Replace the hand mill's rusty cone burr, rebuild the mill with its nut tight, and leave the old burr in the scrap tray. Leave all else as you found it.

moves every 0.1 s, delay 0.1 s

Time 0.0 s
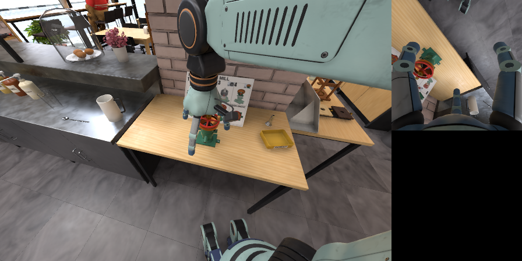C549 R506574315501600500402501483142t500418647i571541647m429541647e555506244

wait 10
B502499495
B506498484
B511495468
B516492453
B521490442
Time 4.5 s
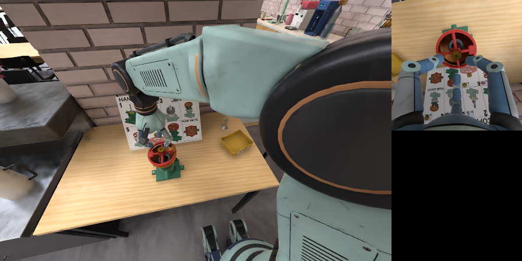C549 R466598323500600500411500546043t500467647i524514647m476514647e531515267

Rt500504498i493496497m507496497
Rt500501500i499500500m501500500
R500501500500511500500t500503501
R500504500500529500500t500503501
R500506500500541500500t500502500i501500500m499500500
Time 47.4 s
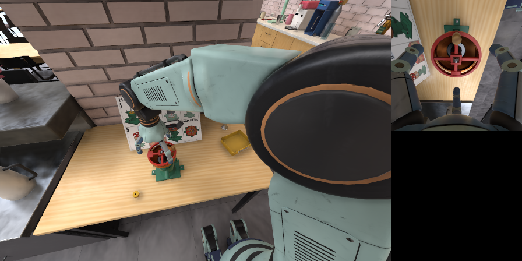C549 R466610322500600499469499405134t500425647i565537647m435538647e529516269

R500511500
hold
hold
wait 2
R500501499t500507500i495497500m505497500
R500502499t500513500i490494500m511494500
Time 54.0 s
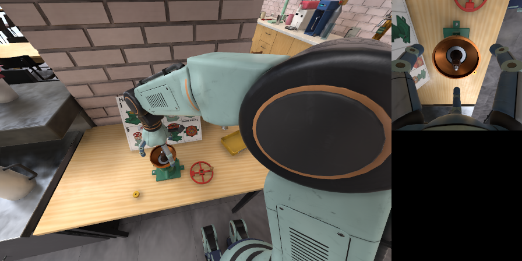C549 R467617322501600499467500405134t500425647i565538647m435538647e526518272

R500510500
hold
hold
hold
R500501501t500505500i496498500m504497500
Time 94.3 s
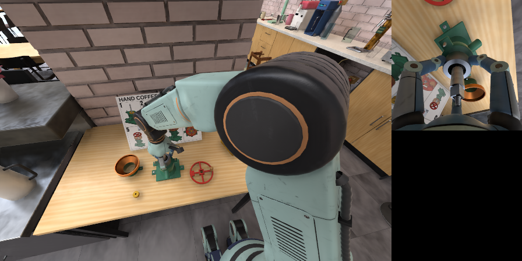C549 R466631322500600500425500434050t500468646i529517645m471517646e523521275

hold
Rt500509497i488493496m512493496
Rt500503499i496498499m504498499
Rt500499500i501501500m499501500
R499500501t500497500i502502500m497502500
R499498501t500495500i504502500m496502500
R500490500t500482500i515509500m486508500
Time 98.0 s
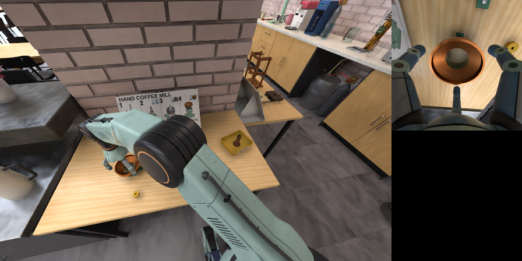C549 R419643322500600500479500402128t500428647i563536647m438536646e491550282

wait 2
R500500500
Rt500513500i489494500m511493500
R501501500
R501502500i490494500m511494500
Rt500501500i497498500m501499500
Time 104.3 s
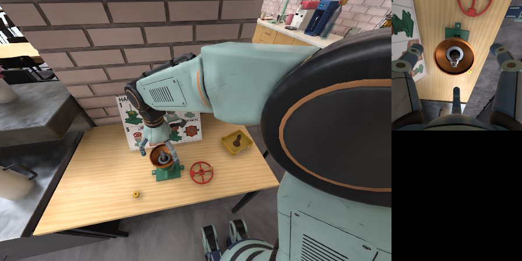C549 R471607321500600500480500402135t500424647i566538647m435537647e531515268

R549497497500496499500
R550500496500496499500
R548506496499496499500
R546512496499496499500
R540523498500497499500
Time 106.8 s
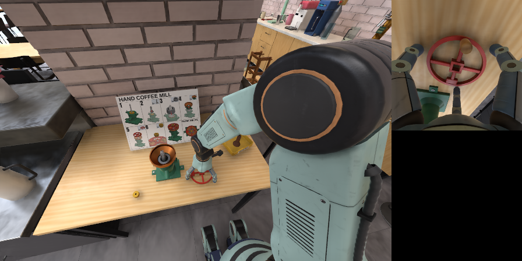C549 R509655318500600500490500400134t500425647i565537647m435538647e535519278

R501501500t500506500i496498500m505497500
R501501501t500512500i491495500m510494500
R500501501i491495500m510494500
Rt500507500i491495500m509495500
Rt500495500i491494500m498501500
R500500500500500501500t500497501i496498501m504497501
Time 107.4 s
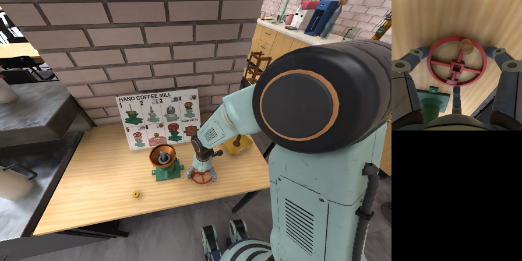C549 R509655318500600500490500400116t500434647i557533647m443533647e535519279

Rt500506501i489494501m514492501
Rt500516502i479488501m524487500
Rt500517501i477487500m524487499
Rm522487500
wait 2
Rm521486500
R500500500
R500493500
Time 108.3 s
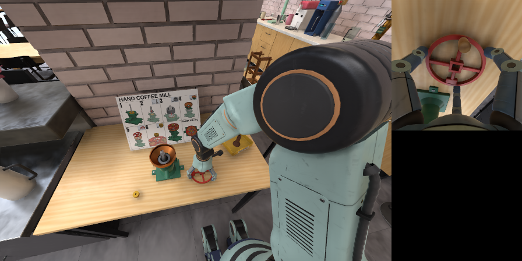C549 R509655318500600500490500400113t500433647i555531647m446532647e535519279

R500483500
R500470500
R500459500
R500451500
R500448500
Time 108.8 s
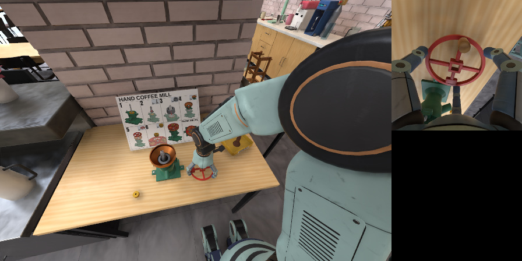C549 R509641319500600500490500400113t500433647i555531647m445531647e542512267

R499448500
R496449500
R486452501
R476456502
R464467503499499500500i479487500m522488500
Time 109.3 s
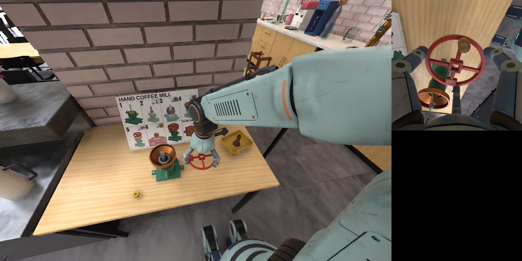C549 R505614319500600500490500400113t500433647i555531647m445531647e548508255

R455479504
R451491505
R449497505500499500500
R449499504
R453500503500499501500
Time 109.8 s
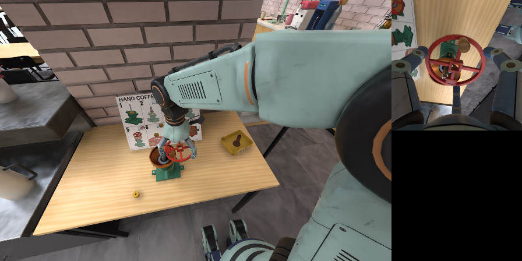C549 R483606321501600500492500400113t500433647i555531647m445531647e539511263

R465504503
R479507502
R490505501
hold
hold
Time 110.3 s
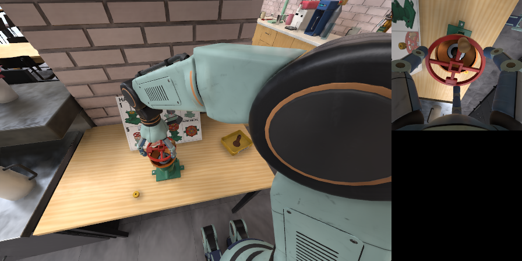C549 R467608322500600500493500400113t500433647i555531647m445531647e529516269

hold
hold
R500506499
R499511497
R499512498t501516501i479487500m521486500
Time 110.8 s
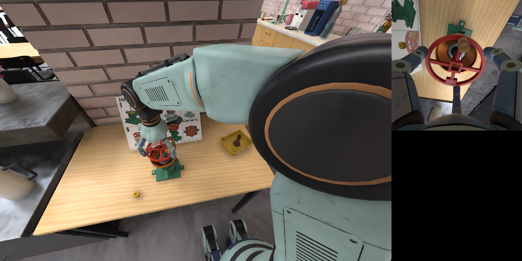C549 R467609322500600500493500400113t500433647i555531647m445531647e529516269

R500510499
R500510500
R500509500
R500505500
hold
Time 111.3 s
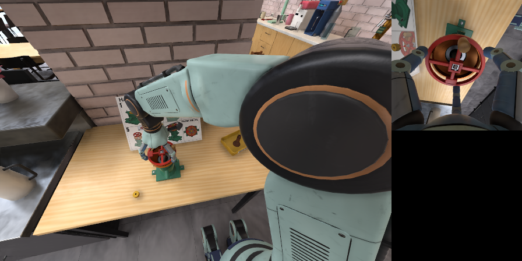C549 R466616321500600500493500400113t500433647i555531647m445531647e528517270

hold
Rt501512501i485490500m516490500
Rt500504501i495497501m505497501
Rt500499500i501501500m499501500
R500498500t500497500i503502500m497502500
R500492500t500496500i504502500m496502500
R501486500t500492499i509505500m491505500
R501479499t500495500i507505500m493505500
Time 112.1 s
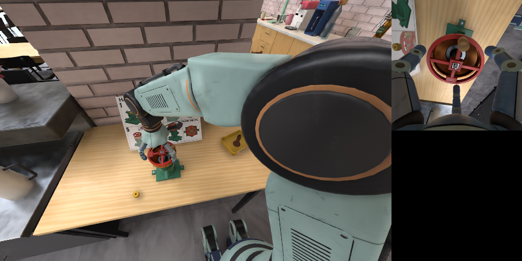C549 R466613321500600500493500400122t500428647i559533647m441533647e528517270

R500475500
R500477500t500501500
R500484500
R500492500
hold
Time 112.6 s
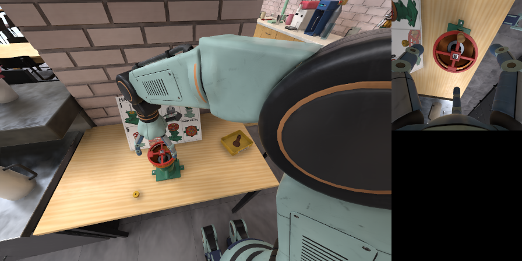C549 R467603321500600500493500400134t500425647i565537647m435538647e531515268

hold
R500500500
R499500499500499500500t500506500i496498500m504498500
R492500492500493500500t500512500i491495500m509495500
R483500484500487500500t500511500i491495500m509495500
R473500475500479500500t500507499i491495499m509495499
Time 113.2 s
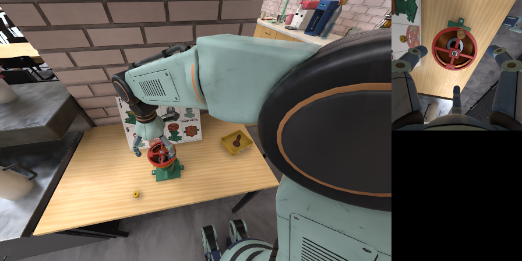C549 R464602319500600500500500400119t500434647i559534647m441534647e530515267

R466500468500473500500t500504500i491495500m509495500
R462501464500470500500t500504500i491495500m509494500
R462504464500469500500t500506500i490494500m510494500
R464513465500470500500t500507500i490494500m510494500
R468523469500474500500t500508500i490494500m510494500
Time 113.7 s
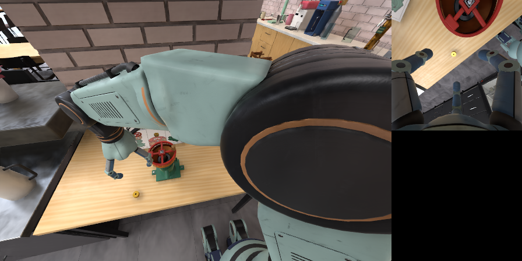C549 R445604301501600500550500414092t500443647i545526647m455526647e522517265

R475535477499481501500t500508500i490494500m510494500
R484545486499488501500t500508500i490494500m510494500
R493550494500494501500t500511500i489494500m511494500
R498552498t500512500i489494500m511494500
R500552500t500512500i495497500m505497500
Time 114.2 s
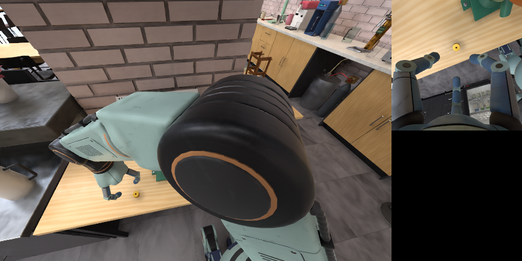C549 R436626292501600500571500430059t500457647i530517647m470517647e510523266

R500548500t500512500i495497500m505497500
R500538500t500506500i498499499m502499499
R500528500t500504498i491495497m509495497
R500514500t500505500i498499500m502499500
Rt500506499i494497498m506497498
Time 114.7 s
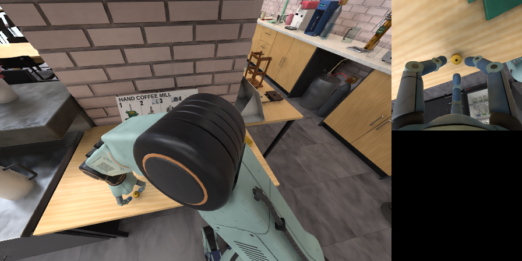C549 R436647292500600500571500430036t500470646i521512645m479512645e501531270

Rt500511497i489493495m511494495
Rt500501500i499499500m501499500
R500501501i506503503m494503503
R500507501
R499513501t500498501
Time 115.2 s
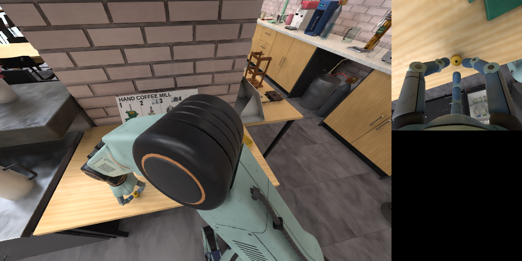C549 R436649292500600500571500430033t500475646i521512646m479512646e500532270

R499515500
R500513500
R500507500
hold
hold
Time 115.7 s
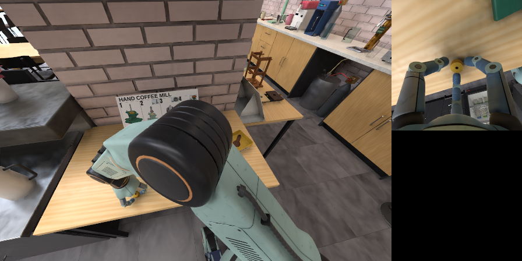C549 R435654292500600500571500430036t500474646i522513647m478513647e498534271

R501501500t500505500i495497500m505497500
R501503500
Rt500505500i495497499m505497499
Rt500505500i495497499m505497499
Rt500505500i495497500m501500500
Rt500501500i499500500m502499500
Rt500505497i493496496m508495496
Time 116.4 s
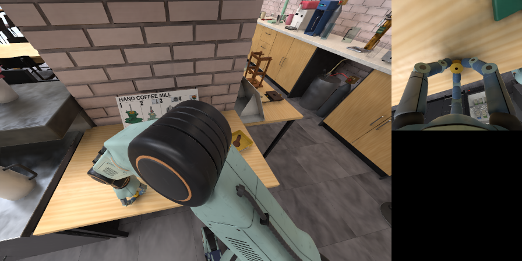C549 R436654292500600500571500430024t500481647i517509647m482510647e498534272

Rt500510495i487493492m514492492
Ri488493493m513492493
Rt500509496m512493494
hold
R500498500
R500492499
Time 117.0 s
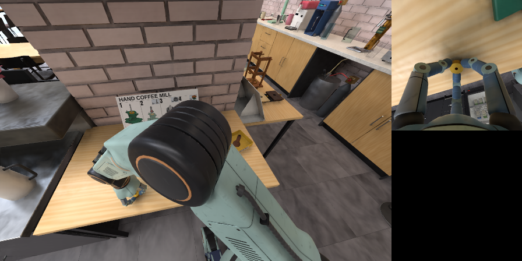C549 R436655292500600500571500430021t500481646i516509646m484509646e498534272

R500484499
R500473500
R500462500
R500456500
R500451500t500511495i487493493m513492493
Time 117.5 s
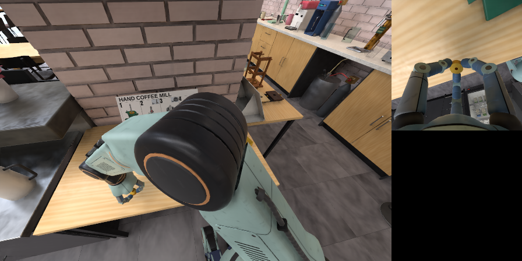C549 R436641292500600500571500430021t500481646i516509646m484509646e505527268

R500451500t500512494i485492492m515491492
R501450500t500513494i484491491m517490491
R504452504
R508453509500501499500
R517460516499502499500
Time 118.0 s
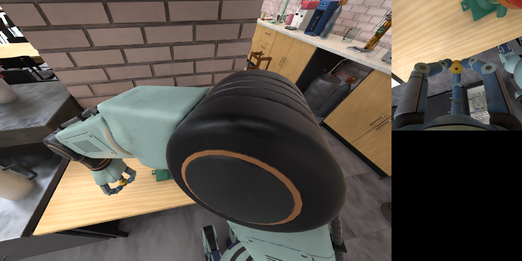C549 R436616293499600500571501430021t500481646i516509646m484509646e513521265

R524468523499503500500
R531479530500503500500
R534489533500503499500
R534496534500504499500
R534499534501504499500
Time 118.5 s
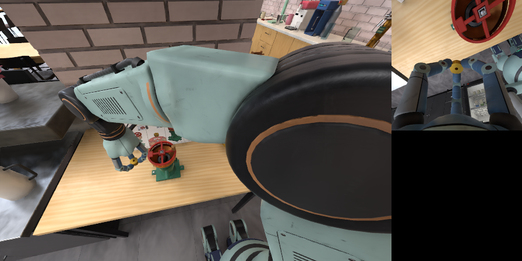C549 R452601308500600499567500426021t500481646i516509646m484509646e526516266

R533503532501503499500
R530506529500503500500
R520511519500502500500
R509516509
R502511503
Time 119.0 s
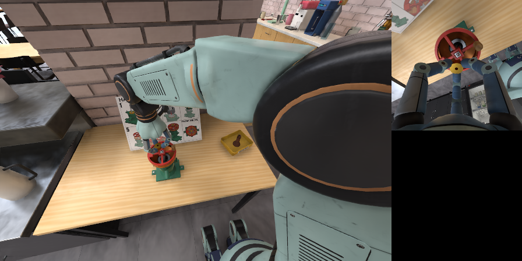C549 R466604321500600499563500422021t500481646i516509646m484509646e530516268

hold
R500500499
hold
R500501500
R500503500500501500500
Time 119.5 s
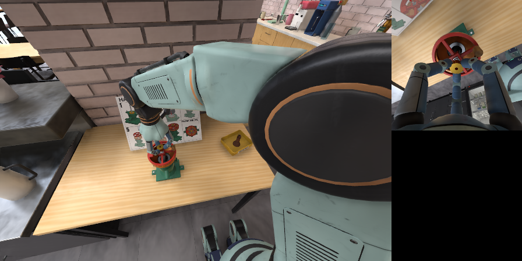C549 R467607322500600500563500422021t500481646i516509646m484509646e529516269

R500506500
R500508499
R500508500501504500500
R500505500501523500500
R500501500500544500500i483492491m516489491
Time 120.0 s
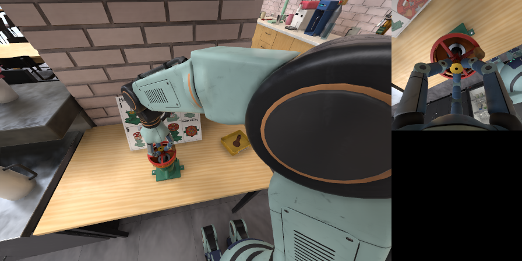C549 R467610322500600501556500417021t500482646i516509646m484510646e529516269

R500501500499554500500
R500501500499555500500
R500501500500555500500
R500501500500555500500
R500501500500555501500
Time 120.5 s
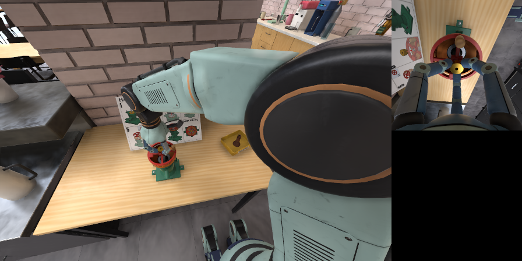C549 R467610322500600500471500404021t500482646i516509646m484509646e529516269

R500501500500556501500
R500501500499557500500
R500502500499555500500
R500502500500555500500
R500501500500556500500
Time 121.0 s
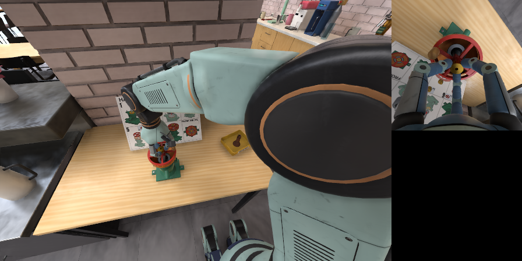C549 R467610322500600500403500477021t500482646i516509646m484509646e529516269

R500501500499556501500
R500501500499556501500
R500500500500556500500
R500500500500556500500
R500500500500555501500
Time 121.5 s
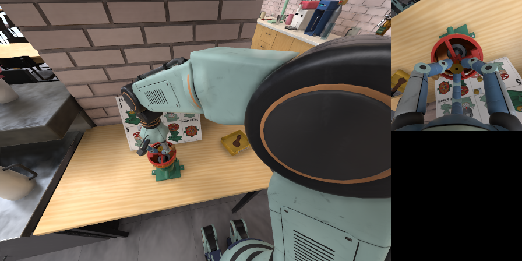C549 R466610322500600500432500573021t500482646i516509646m484509646e529516269

R500500500500556501500
R500499500499555500500
R500499500499555500500
R500499500500555501500
R500499500500555501500
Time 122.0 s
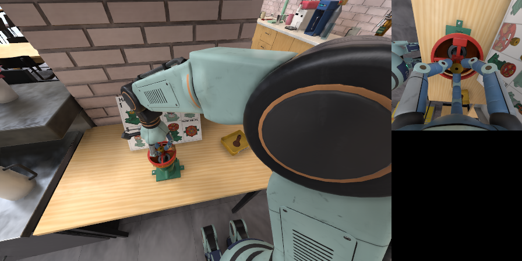C549 R467610322500600500539500592021t500482646i516509646m484509646e529516269

R500498500500555500500m515488490
R500498500500555500500
R500498500500555500500
R500498500500555500500
R500498500500556500500
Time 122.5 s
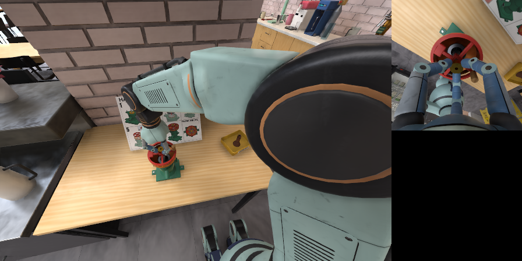C549 R467610322500600500597500523021t500481646i515509646m484509646e529516270

R500497500500552501500
R500497500500533501500
R500497500500512500500
hold
hold
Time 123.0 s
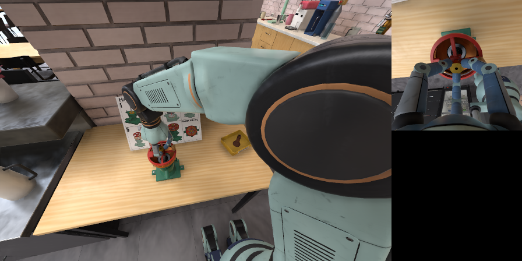C549 R467610322500600500589500454021t500481646i515509646m484509646e529516269

R500498500t500507497i492495496m509494496
R500499500t500499500i500499500m501500500
R500499500500497500500t500498500i502501500m498501500
R500499500500490500500t500496500i503502500m497502500
R500500500500473500500t500496499i503502499m496502499
R500500500501455500500t500497500
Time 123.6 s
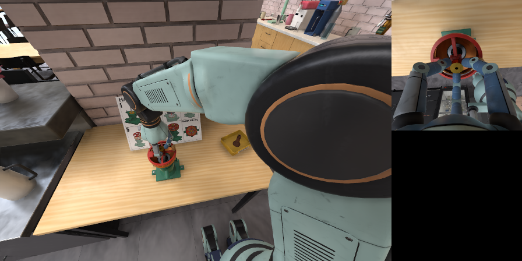C549 R467610322500600500594500465027t500478646i518511646m481511647e529516269

R500500500501447500500i503502500m498501500
R500500499500446499500t500499501
R500501499500446499500
R500501500500445500500t500499500m500501500
R501500500500446500500
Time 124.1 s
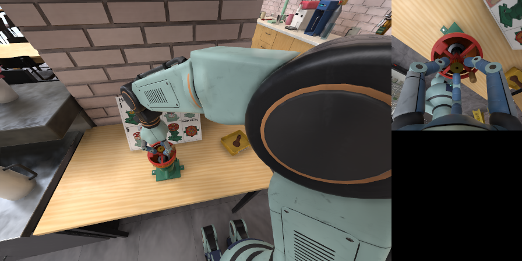C549 R466610322500600500586500551034t500475647i521513646m478512646e529516269

R501500500500446500500
R500500500500445500500
R500500500500445500500
R500500500500446500500m499500500
R500500500501445500500
